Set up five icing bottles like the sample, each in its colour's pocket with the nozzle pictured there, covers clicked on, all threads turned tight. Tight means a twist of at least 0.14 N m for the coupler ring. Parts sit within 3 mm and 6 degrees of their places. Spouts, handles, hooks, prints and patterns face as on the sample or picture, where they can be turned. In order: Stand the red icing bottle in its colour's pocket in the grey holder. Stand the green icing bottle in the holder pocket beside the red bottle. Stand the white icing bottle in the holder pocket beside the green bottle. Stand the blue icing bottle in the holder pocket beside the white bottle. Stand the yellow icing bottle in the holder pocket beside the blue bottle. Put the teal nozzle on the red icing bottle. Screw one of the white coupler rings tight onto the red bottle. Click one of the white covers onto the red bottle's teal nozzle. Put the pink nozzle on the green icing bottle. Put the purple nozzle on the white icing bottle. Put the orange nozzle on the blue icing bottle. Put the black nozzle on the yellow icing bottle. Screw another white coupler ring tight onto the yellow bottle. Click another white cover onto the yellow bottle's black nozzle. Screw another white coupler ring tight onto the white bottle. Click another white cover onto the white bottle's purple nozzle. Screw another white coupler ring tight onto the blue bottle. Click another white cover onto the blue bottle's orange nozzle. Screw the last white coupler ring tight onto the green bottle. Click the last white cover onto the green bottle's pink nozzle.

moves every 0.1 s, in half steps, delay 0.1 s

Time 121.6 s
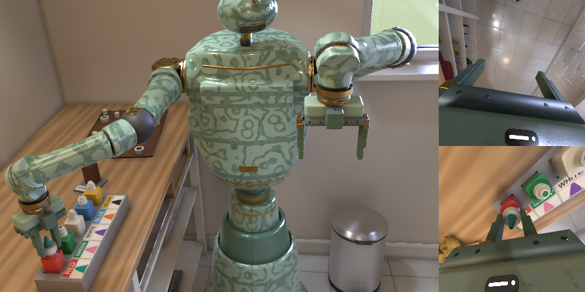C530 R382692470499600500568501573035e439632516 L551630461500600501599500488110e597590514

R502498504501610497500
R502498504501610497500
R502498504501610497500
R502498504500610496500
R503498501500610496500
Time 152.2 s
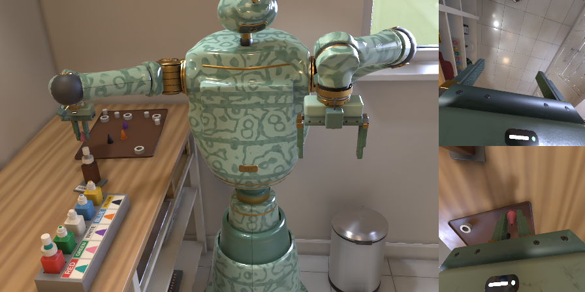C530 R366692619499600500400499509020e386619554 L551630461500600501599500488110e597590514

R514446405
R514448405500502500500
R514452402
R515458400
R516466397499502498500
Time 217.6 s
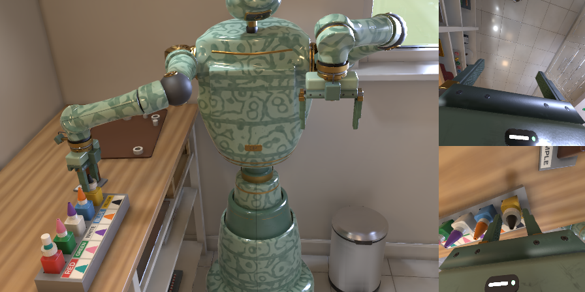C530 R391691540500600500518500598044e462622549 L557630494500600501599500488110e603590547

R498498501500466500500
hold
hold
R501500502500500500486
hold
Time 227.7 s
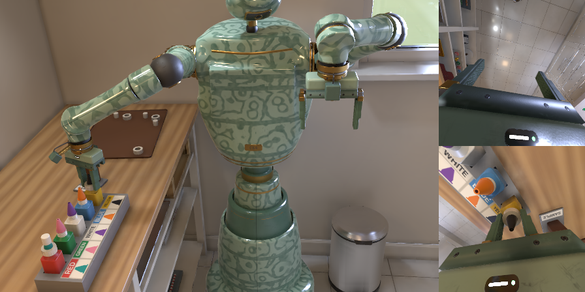C530 R391692540500600500413500550036e457609551 L557630494500600501599500488110e603590547

hold
hold
R499498503500520500500
R499498503500534500500
R499500503500526500500
hold
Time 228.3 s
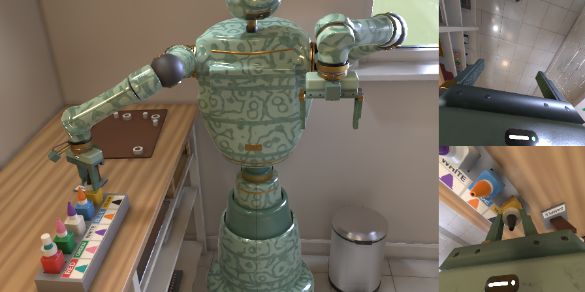C530 R391692540500600500420500560036e458609551 L557630494500600501599500488110e603590547

hold
hold
hold
R500500500500502500511
hold
hold
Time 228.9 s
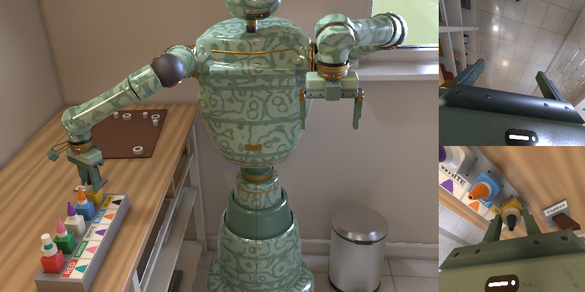C530 R391692540500600500423500564046e458609551 L557630494500600501599500488110e603590547

R501498502
R501490502
R501478502
R499458503
R497434504
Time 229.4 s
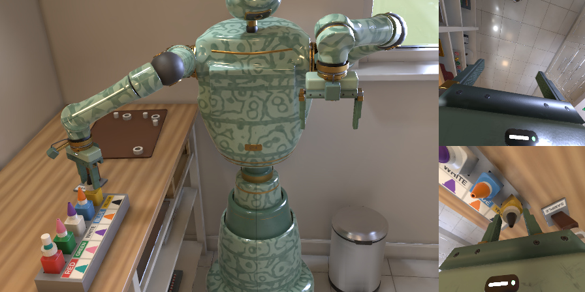C530 R391688540500600500423500564046e458606552 L557630494500600501599500488110e603590547

R497426515500496500500
R492430536500492500500
R486446555500490500500e493460517
R482474573502488499500e487470514
R477494586502484499500
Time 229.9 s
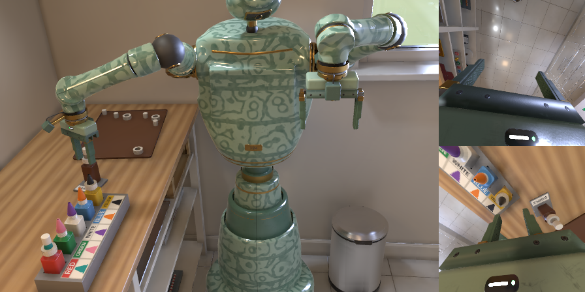C530 R389673549500600499419500559046e459597555 L557630494500600501599500488110e603590547

R474504597500480500500
R473508604500480500491
R474510606500480500500
R473510604501480502500
R473512604503480501500e441498513
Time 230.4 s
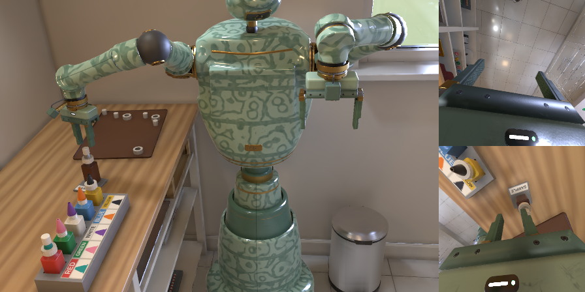C530 R383674576500600499410501544037e450594557 L557630494500600501599500488110e603590547

R476512605503480501500
R479512606500480500500
R479512608500480500500
R479514608501480502500
R483514606503480501500
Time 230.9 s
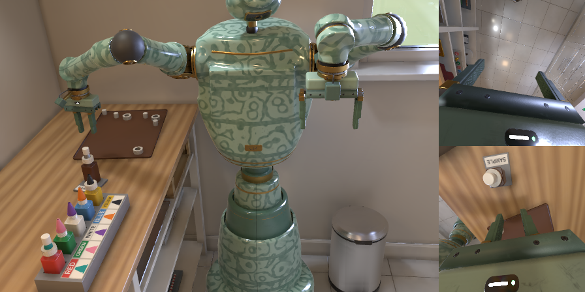C530 R377678608500600499403500524037e427595564 L557630494500600501599500488110e603590547

R486516607503480501500
R488516606501480502500
R490518607501478502500
R492518606500478500500
R495518607502480499500
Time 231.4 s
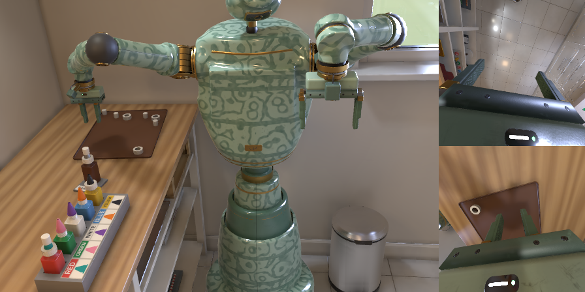C530 R374682634500600499400500507037e410598575 L557630494500600501599500488110e603590547

R497520607503480501500
R497522607501480502500
R499522606501480502500
R501522606501480502500
R500522604501480502500
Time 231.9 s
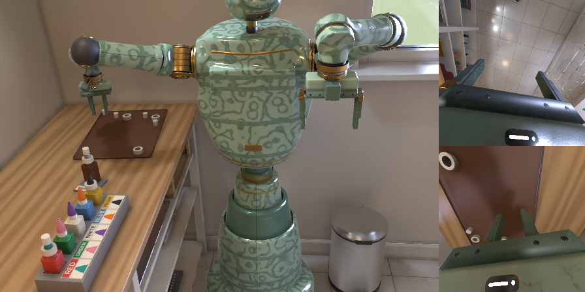C530 R374688663500600500401500488037e392606595 L557630494500600501599500488110e603590547

R500522604500480500500
R501522606500480500500
R501522606501480502500
R502522603501480502500
R501522601501480502500
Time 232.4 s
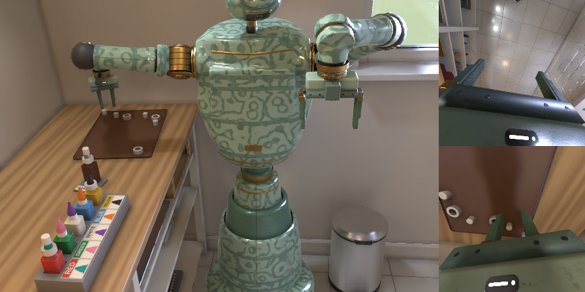C530 R375695695501600499406500467037e382620626 L557630494500600501599500488110e603590547

R501524588501484502500
R500528570501488502500
R499528546503492501500
R498526522503496501500
R497522506
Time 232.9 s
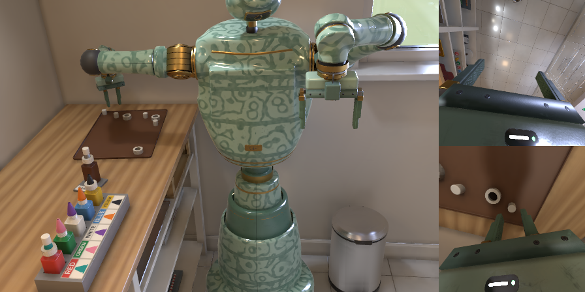C530 R376702711501600500409500458037e383629640 L557630494500600501599500488110e603590547

R498512501
hold
hold
hold
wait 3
R499512498
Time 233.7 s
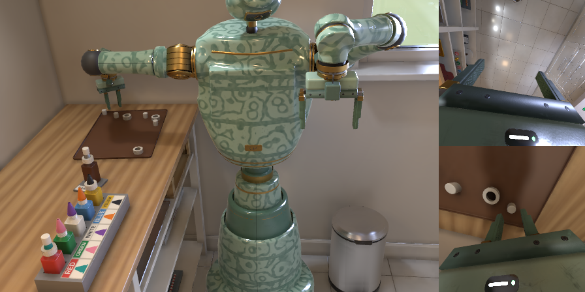C530 R375704711500600500409500457037e383630641 L557630494500600501599500488110e603590547

R501524497
R502536499
R500542500
R500536500
R500524500
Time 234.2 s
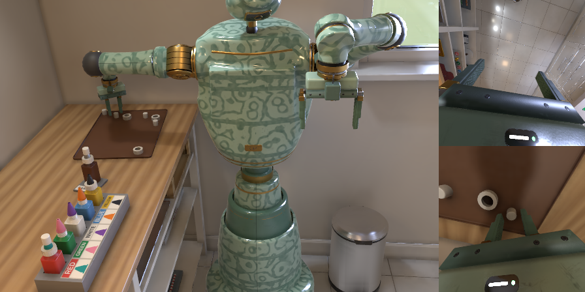C530 R375713711500600500410500457037e383632643 L557630494500600501599500488110e603590547

R501510502
R501502502
hold
R500500500500500500463
hold
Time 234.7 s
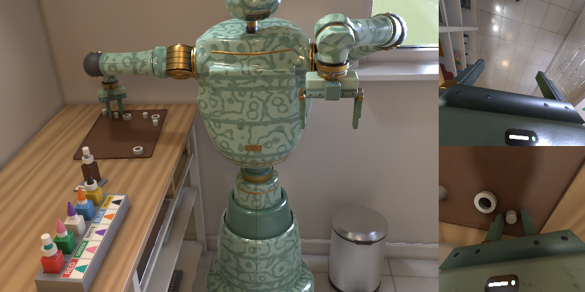C530 R375715711500600500410500457036e383633644 L557630494500600501599500488110e603590547

hold
hold
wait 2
R500486500
R501468497
R501448481500496500500
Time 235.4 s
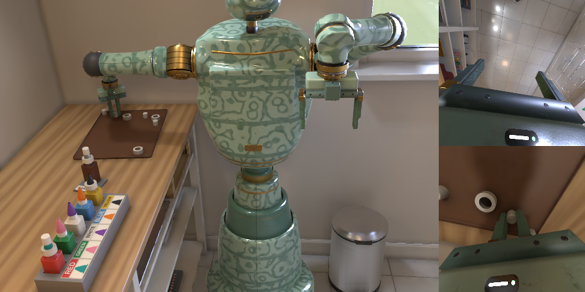C530 R375712711500600500410500457020e383631643 L557630494500600501599500488110e603590547

R501438459500492500500
R499446433500488500500
R498462413499486498500
R497470400499484498500
R499472394499482498500
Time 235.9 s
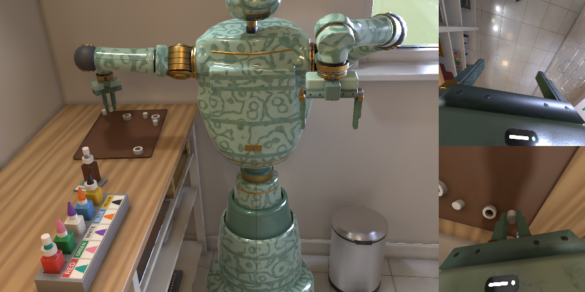C530 R375700694500600501414500449020e382621628 L557630494500600501599500488110e603590547

R500474392499482498500
R500474392497482499500
R500472392497482499500
R498472393499482498500
R498474393499482498500
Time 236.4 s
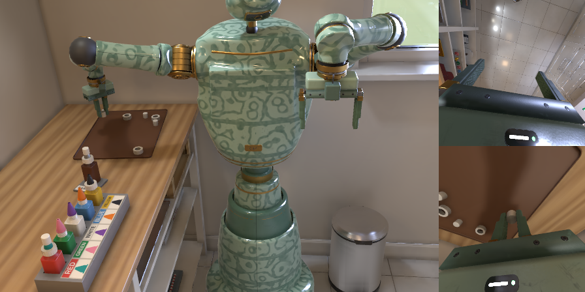C530 R374692665500600500424500435020e388608603 L557630494500600501599500488110e603590547

R500474392499482498500
R503474393498482501500
R505476393498482501500
R505476393499482498500
R506478391499482498500
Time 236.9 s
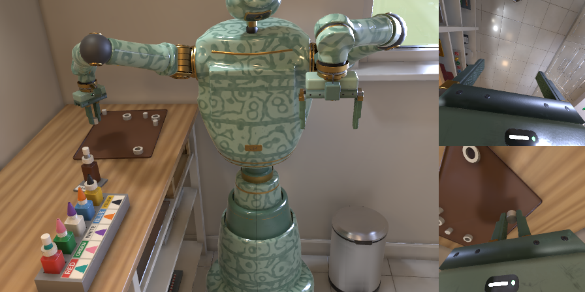C530 R374685636500600500436500423020e404600580 L557630494500600501599500488110e603590547

R511478391499482498500
R513478392500482500500
R514480393498482501500
R517482394497482499500
R520482395497482499500e575484475
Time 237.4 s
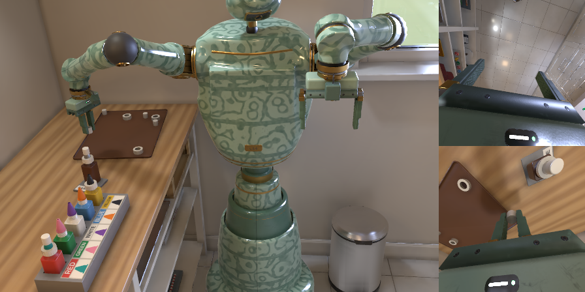C530 R377680606500600500450500414020e426596564 L557630494500600501599500488110e603590547

R520482395500482500500e573486480
R523484393500482500500
R526484394497482499500
R527486396497484499500
R527486396499484498500
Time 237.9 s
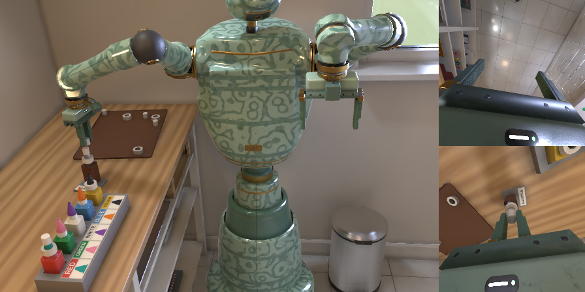C530 R383675574500600500466500406020e449594557 L557630494500600501599500488110e603590547

R527486396499482498500
R527486396498482501500
R524488404498484501500
R523490414497486499500
R517500433497488499500
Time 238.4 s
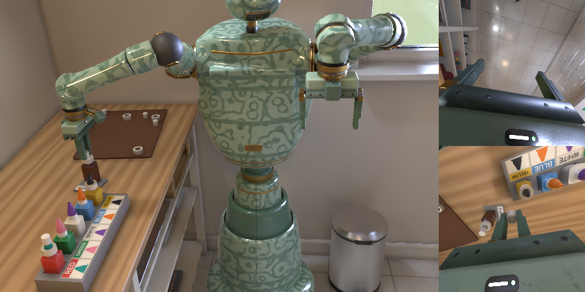C530 R390672547500600501481500402020e459596556 L557630494500600501599500488110e603590547

R511512452499490498500e500510496
R507522474e495510496
R503524492e495510496
R501516497498500501500
R500506500
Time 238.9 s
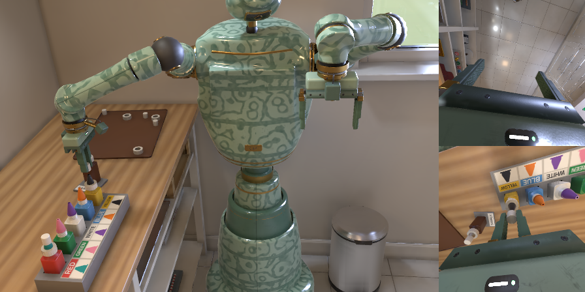C530 R391677540501600500486500401020e459598554 L557630494500600501599500488110e603590547

hold
hold
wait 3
R501508502
R503516501
R503520501
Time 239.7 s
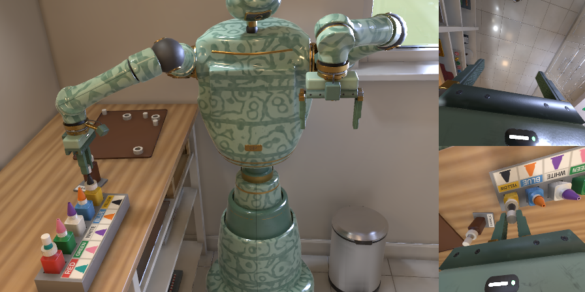C530 R391678540500600500486500401020e459599554 L557630494500600501599500488110e603590547

R501522502
R501522502
R500518500
R498516501
R498516501
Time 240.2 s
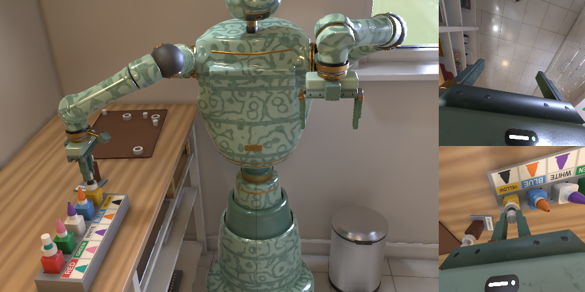C530 R392684540500600500486500401020e458602553 L557630494500600501599500488110e603590547

R501522502
R501526502
R501526502
hold
R500516500
R501504502
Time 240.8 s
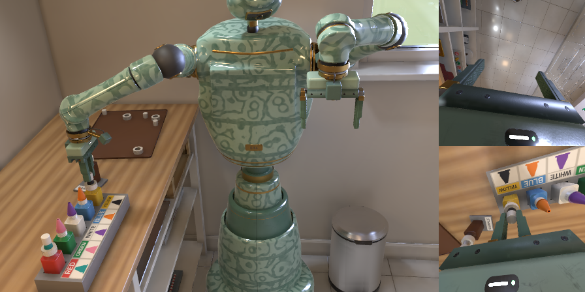C530 R392684540499600499486499401020e458603553 L558630495500600501599500488110e603590547

R501496502
R501488502
R501486502
hold
R500496500
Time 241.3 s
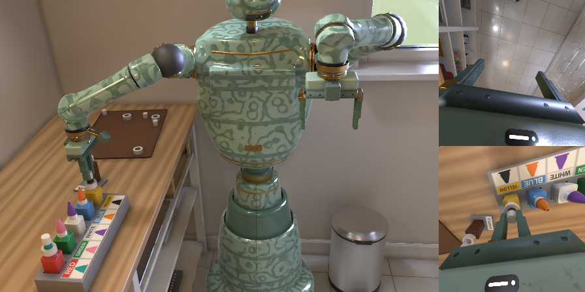C530 R392683540500600500486500401020e459602553 L557630494500600501599500488110e603590547

hold
hold
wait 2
R501506502
R501512502
R500510500
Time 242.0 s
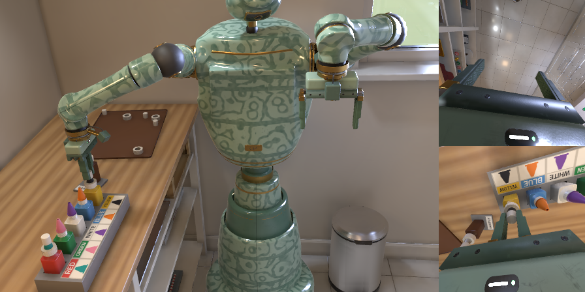C530 R392683540500600500486500401020e459602553 L557630494500600501599500488110e603590547

R500504500500500500513
hold
hold
hold
R499498503
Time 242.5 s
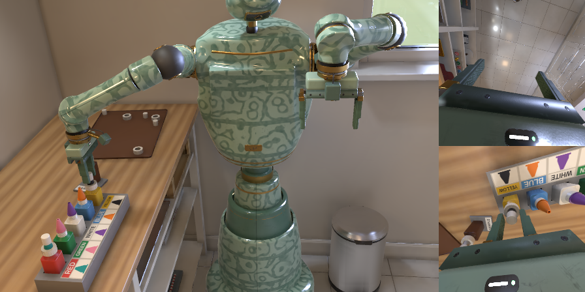C530 R392685540500600500486500401033e458603552 L557630494500600501599500488110e603590547

hold
hold
hold
R501486502
R500468504
R497450515500496500500e505466513
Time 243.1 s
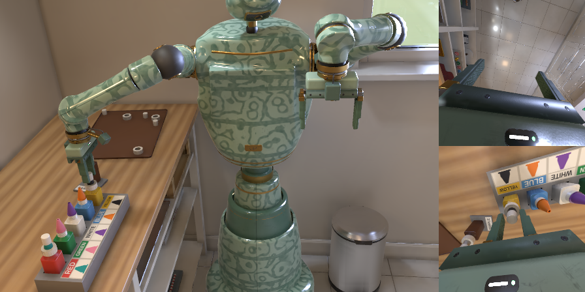C530 R391682540500600500486500401033e459602553 L557630494500600501599500488110e603590547

R492444531500492500500e502460517
R485458553500488500500e494468514
R480478569500484500500e489478510
R475496585500480500500e479486507
R473508595500478500519e469492505
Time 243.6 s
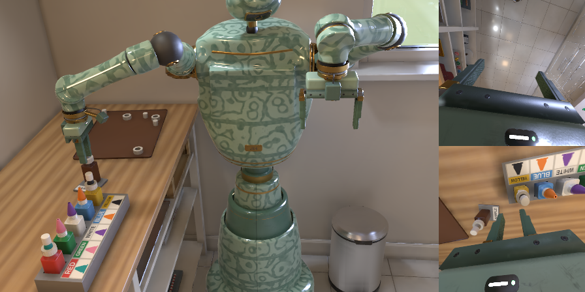C530 R389673550500600499495499400033e458595556 L557630494500600501599500488110e603590547

R471510601501476502500e460498505
R470510603503476501500e454500506
R470510603503476501500e446498510
R471512605501476502500
R471512605500476500500
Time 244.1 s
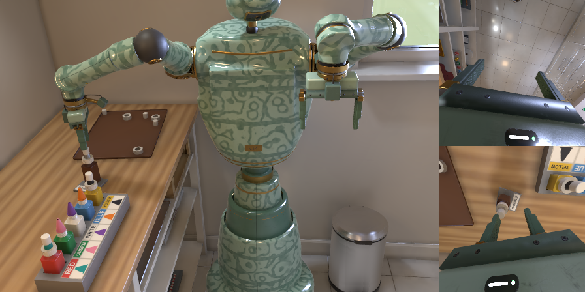C530 R382675578500600500517500401052e446593558 L557630494500600501599500488110e603590547

R474512606502476499500
R479512606501474502500
R481514607501474502500
R486514607503474501500
R488516608503476501500
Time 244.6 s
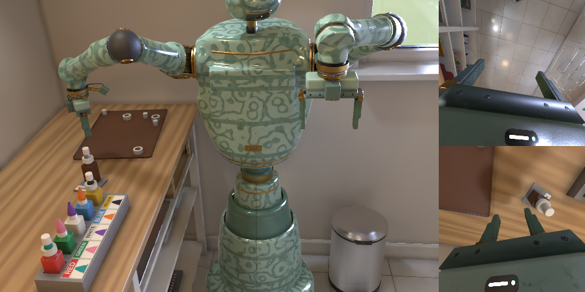C530 R376679607500600499539499408052e427594565 L557630494500600501599500488110e603590547

R493516607501476502500e426510548
R495518607501474502500e427510554
R499518606501474502500
R504518606502474499500
R508520606503474501500
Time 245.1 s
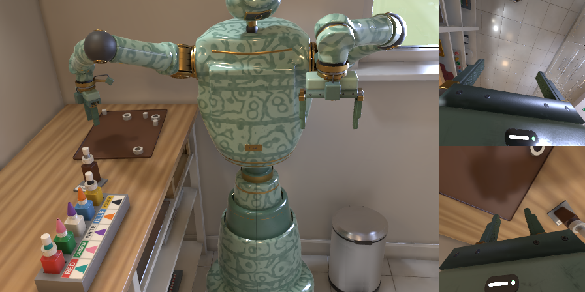C530 R375684636500600499560499420052e406598579 L557630494500600501599500488110e603590547

R511522607501476502500
R514522605501476502500
R519522605501474502500
R521522604500474500500
R522522603502476499500
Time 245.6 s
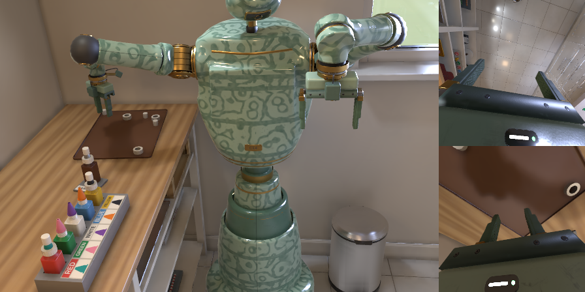C530 R379689664500600499577500437052e390606599 L557630494500600501599500488110e603590547

R522522603503476501500
R522522603501476502500
R521522600501476502500
R520524595501478502500
R517526579501482502500
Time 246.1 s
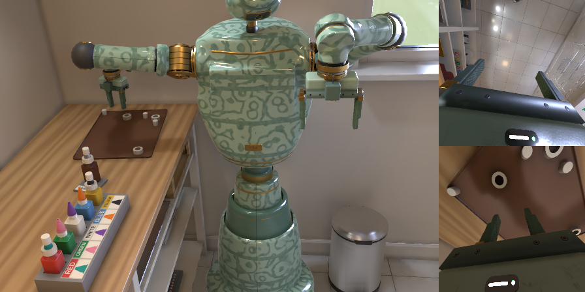C530 R385696693500600499590499456052e382618624 L557630494500600501599500488110e603590547

R513528559503486501500
R507528530
R502526512
R499518503500500500500
R500508500
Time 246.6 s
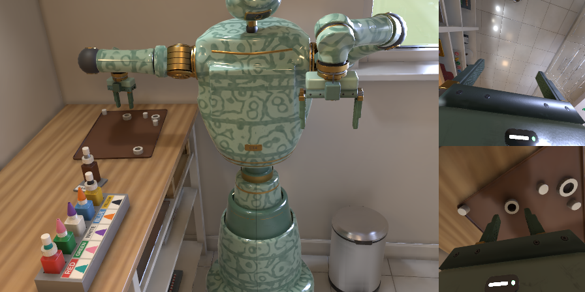C530 R388703706500600500594500466052e382627637 L557630494500600501599500488110e603590547

hold
hold
hold
hold
hold
R500510500
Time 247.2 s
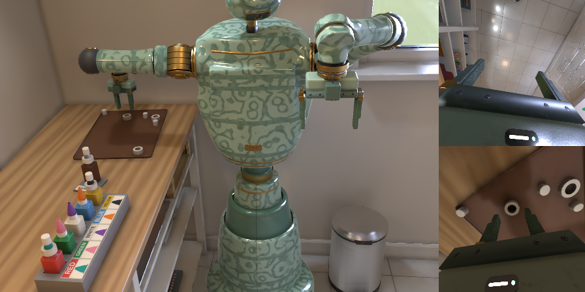C530 R388704706500600500594500466052e382627637 L557630494500600501599500488110e603590547

R500524500
R500536500
R500542500
R501536502
R500524500
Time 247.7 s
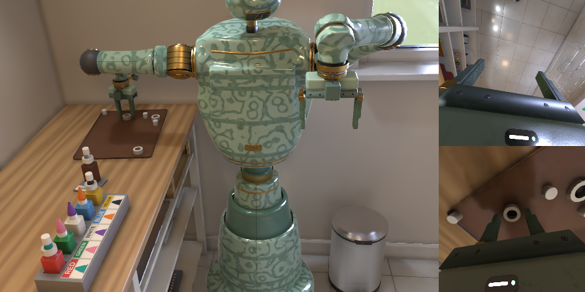C530 R388713706500600500594499466052e382629639 L557630494500600501599500488110e603590547

R500510500
hold
R501500502
R501500502500500500478
hold
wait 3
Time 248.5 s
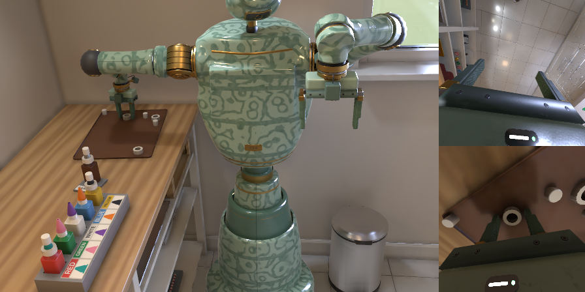C530 R388715706500600500594500466049e383630640 L557630494500600501599500488110e603590547

hold
hold
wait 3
R500486500
R500470496500498500500
R497450481500494500500
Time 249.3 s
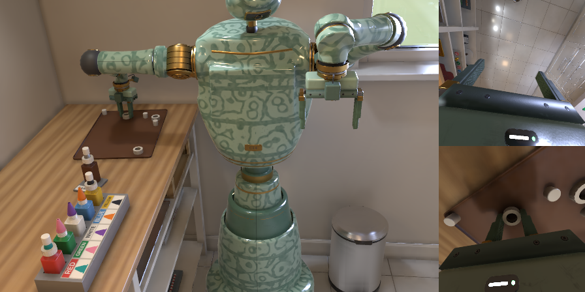C530 R388713706500600500594500466035e382629640 L557630494500600501599500488110e603590547

R492436463500488500500
R486444439500482500500
R482458419500476500500
R480468406499472498500
R479470400499470498500
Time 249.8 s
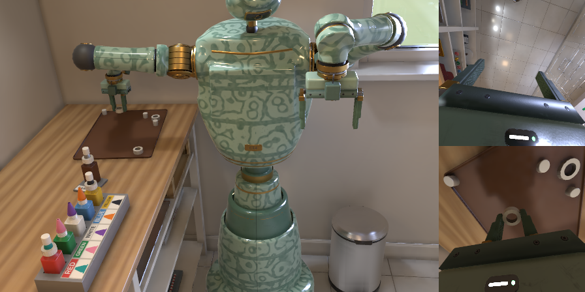C530 R384699691500600501598500482035e382619625 L557630494500600501599500488110e603590547

R479470398497470499500
R480472397498470501500
R481472399500470500500
R480472397499468498500
R482472397499468498500
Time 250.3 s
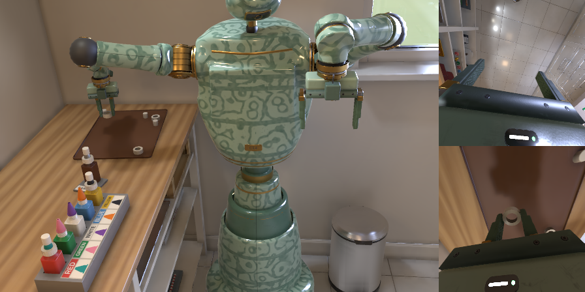C530 R378691660500600501599500514035e392606595 L557630494500600501599500488110e603590547

R486474399498470501500e556466426
R488474398498470501500
R488476396499470498500
R493478395499470498500
R496478396498470501500
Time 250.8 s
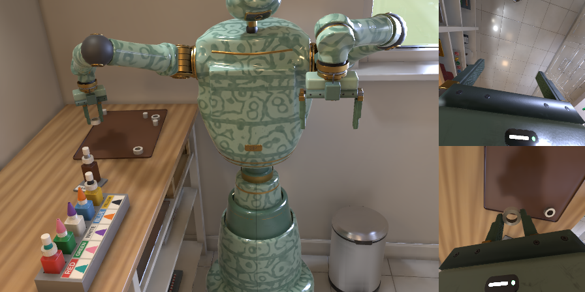C530 R374685634500600501592500538035e405600578 L557630494500600501599500488110e603590547

R498480397498470501500
R500482396497470499500
R504482394499468498500
R508484394500468500500
R510486393498470501500
